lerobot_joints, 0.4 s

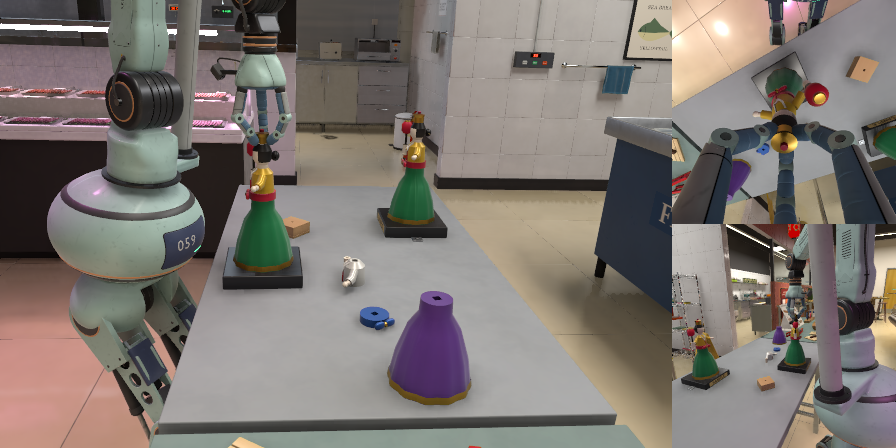R joints 13 -13 129 2 55 -73, 283 -63 274, 2 0 -100, 52 85 1, 15, tips 0 -16 145, 12 11 144, -11 10 144. Torso joints 268. Base. Camera 774 -981 476, -33 88 -33, 93 36 3
{"j1.pos": 13.0, "j2.pos": -13.2, "j3.pos": 129.4, "j4.pos": 2.4, "j5.pos": 54.6, "j6.pos": -72.9, "grip.pos": 11, "thumb_x.pos": 0.0, "thumb_y.pos": -16.1, "thumb_z.pos": 144.9, "index_x.pos": 12.2, "index_y.pos": 10.7, "index_z.pos": 144.2, "middle_x.pos": -11.2, "middle_y.pos": 9.7, "middle_z.pos": 144.3, "t1.pos": 267.7, "forward.pos": 0.0, "left.pos": 0.0, "turn_left.pos": 0.0}

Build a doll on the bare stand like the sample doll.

{"j1.pos": 13.0, "j2.pos": -13.2, "j3.pos": 129.3, "j4.pos": 2.3, "j5.pos": 54.7, "j6.pos": -72.9, "grip.pos": 22, "thumb_x.pos": 0.0, "thumb_y.pos": -26.9, "thumb_z.pos": 145.3, "index_x.pos": 21.7, "index_y.pos": 15.0, "index_z.pos": 145.0, "middle_x.pos": -22.0, "middle_y.pos": 15.0, "middle_z.pos": 145.2, "t1.pos": 267.8, "forward.pos": -0.3, "left.pos": 0.0, "turn_left.pos": 0.0}
